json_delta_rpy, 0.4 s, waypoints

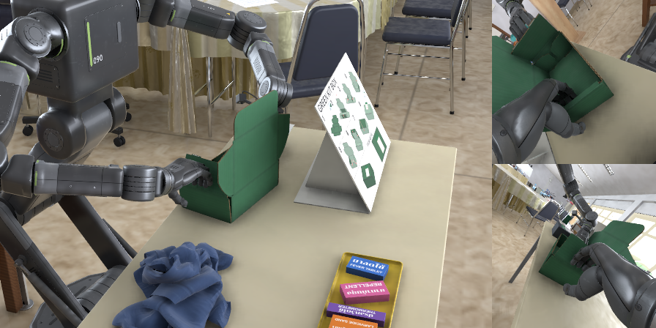R 382 -133 82, 5 50 -86, 8 86 51, 44, tips 15 18 125, 21 76 125, 4 79 124, -13 77 122, -28 78 109. L 431 117 21, 8 6 -100, 13 99 7, 55, tips 15 -13 124, 21 -85 126, 4 -80 125, -13 -81 122, -28 -83 109. Base. Camera 1129 -1319 869, -40 79 -46, 89 45 0

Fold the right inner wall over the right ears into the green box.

{"right": {"position": {"x": 1.7, "y": 15.4, "z": 2.2}, "grip": 0.65, "thumb": {"thumb_x": 0.0, "thumb_y": -7.8, "thumb_z": 0.0}, "index": {"index_x": 0.0, "index_y": 9.4, "index_z": -0.1}, "middle": {"middle_x": 1.0, "middle_y": 11.9, "middle_z": 0.1}, "ring": {"ring_x": 0.0, "ring_y": 7.7, "ring_z": 0.0}, "little": {"little_x": 0.0, "little_y": 7.7, "little_z": 0.0}}, "left": {"position": {"x": -1.7, "y": 2.0, "z": -8.5}, "rotation": {"roll": 1.3, "pitch": -0.1, "yaw": -0.1}, "grip": 0.56, "thumb": {"thumb_x": 0.1, "thumb_y": -0.1, "thumb_z": 0.0}, "index": {"index_x": 1.1, "index_y": 2.9, "index_z": -0.3}, "middle": {"middle_x": 0.0, "middle_y": -0.1, "middle_z": 0.0}, "ring": {"ring_x": 0.0, "ring_y": -0.2, "ring_z": 0.0}, "little": {"little_x": 0.1, "little_y": 0.3, "little_z": 0.0}}, "base": {"forward": 0.1, "left": 0.1, "turn_left": 0.0}}
